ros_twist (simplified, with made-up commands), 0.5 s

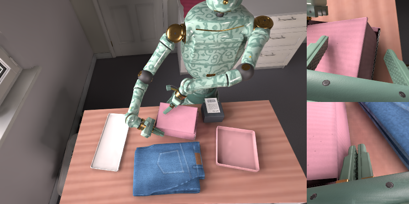R 545 -341 50, 20 83 -52, 97 -25 -1, 3. L 398 -304 123, 11 -60 -79, -93 22 -31, 94. Base. Camera 1020 -289 1038, -58 -9 -81, -2 100 -9

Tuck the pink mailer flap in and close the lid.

right_twist: {linear: {x: 0.000, y: 0.000, z: 0.000}, angular: {x: 0.00, y: 0.00, z: 0.00}}
right_gripper: {position: 0.007}
left_twist: {linear: {x: -0.020, y: 0.005, z: -0.015}, angular: {x: 0.03, y: 0.13, z: 0.00}}
left_gripper: {position: 0.094}
cmd_vel: {linear: {x: 0.000, y: 0.000}, angular: {z: 0.000}}
